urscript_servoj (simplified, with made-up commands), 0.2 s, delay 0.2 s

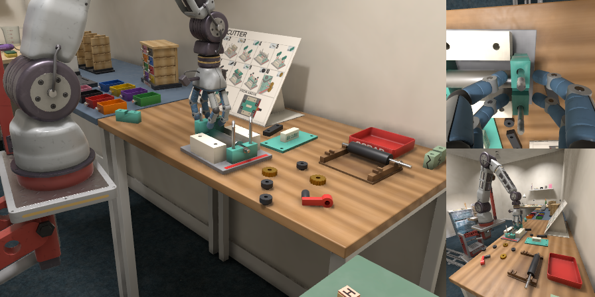R joints -7 20 127 0 33 -92, 711 53 902, -1 0 -100, -16 99 0, 33, tips 19 -25 146, 18 24 146, -18 25 146, -18 -25 146. Torso joints 383. Base. Camera 182 -938 1279, 46 80 -38, 87 -50 0
servoj([-0.1259, 0.3547, 2.2104, 0.0024, 0.5819, -1.6032])
rq_move(188)
set_thumb([0.019, -0.025, 0.146])
set_index([0.018, 0.024, 0.146])
set_middle([-0.018, 0.025, 0.146])
set_ring([-0.018, -0.025, 0.146])
set_torso([0.383])
set_base([0.000, 0.000, 0.0000])

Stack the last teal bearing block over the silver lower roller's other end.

servoj([-0.1540, 0.2309, 2.1633, 0.0019, 0.7527, -1.5746])
rq_move(172)
set_thumb([0.019, -0.028, 0.146])
set_index([0.018, 0.029, 0.146])
set_middle([-0.018, 0.029, 0.147])
set_ring([-0.018, -0.029, 0.146])
